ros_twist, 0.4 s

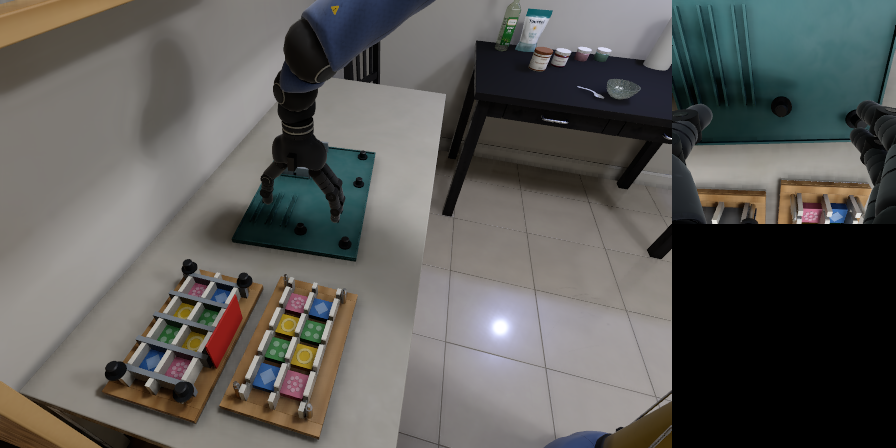R 144 -1057 86, 0 1 -100, -37 93 1, 142, tips 0 -83 176, 15 82 178, -15 82 178. Base. Camera 598 -643 623, -58 -41 -70, -60 80 3

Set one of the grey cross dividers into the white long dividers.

twist: {linear: {x: -0.162, y: -0.172, z: -0.004}, angular: {x: 0.00, y: 0.00, z: -0.02}}
gripper: {position: 0.143}
thumb: {thumb_x: 0.000, thumb_y: 0.000, thumb_z: 0.000}
index: {index_x: 0.000, index_y: 0.000, index_z: 0.000}
middle: {middle_x: 0.000, middle_y: 0.000, middle_z: 0.000}
cmd_vel: {linear: {x: 0.000, y: 0.000}, angular: {z: 0.000}}
